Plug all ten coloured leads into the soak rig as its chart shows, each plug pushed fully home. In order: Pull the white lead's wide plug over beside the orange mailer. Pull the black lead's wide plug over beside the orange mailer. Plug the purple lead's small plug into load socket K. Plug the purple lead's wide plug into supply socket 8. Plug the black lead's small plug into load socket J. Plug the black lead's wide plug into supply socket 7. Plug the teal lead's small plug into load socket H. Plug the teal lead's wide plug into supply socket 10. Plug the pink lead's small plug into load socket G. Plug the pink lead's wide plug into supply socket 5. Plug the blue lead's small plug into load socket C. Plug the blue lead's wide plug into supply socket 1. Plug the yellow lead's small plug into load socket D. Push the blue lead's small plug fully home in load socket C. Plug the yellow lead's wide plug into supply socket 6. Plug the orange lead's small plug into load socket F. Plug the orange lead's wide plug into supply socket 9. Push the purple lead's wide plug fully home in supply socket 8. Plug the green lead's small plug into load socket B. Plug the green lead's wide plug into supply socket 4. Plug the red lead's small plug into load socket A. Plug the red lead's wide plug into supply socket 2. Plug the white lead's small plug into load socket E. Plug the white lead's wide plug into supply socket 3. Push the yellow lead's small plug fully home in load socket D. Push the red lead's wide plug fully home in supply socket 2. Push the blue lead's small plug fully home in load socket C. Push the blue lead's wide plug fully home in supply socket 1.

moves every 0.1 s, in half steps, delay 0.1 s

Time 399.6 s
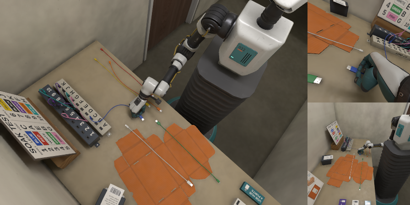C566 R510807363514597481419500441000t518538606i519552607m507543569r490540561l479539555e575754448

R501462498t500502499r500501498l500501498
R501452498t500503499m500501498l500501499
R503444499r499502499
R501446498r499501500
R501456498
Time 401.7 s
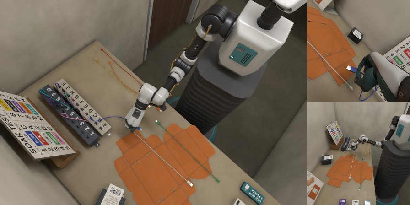C566 R504777335488599490458486410000t518538607i519552608m507544565r490542558l478541553e569754419

R480496450505464524500l501500501
R480496450505466524500m500500502r500499502
R480492450503466523500l501499502
R482492451502466525500m500500502
R480490450502466527500r500500501
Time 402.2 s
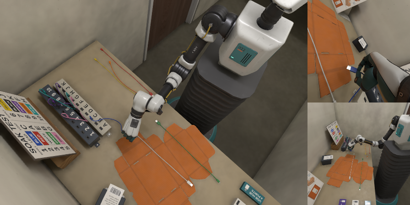C566 R498777323473596489488485402000t518538607i519552608m507544567r490542559l479541554e564751409

R481488448502468527500
R481484448502468527500
R483482447502468527500
R483482449501468529500
R483480447499468528500
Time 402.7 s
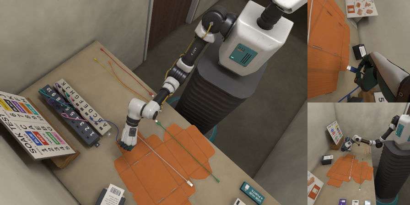C566 R492774311457588481518488402000t518538607i519552608m507544568r490542560l479540555e560747400

R484478450499468528500
R485474448498468530500
R485472448497470532500
R485472448497470532500
R487470449497472532500
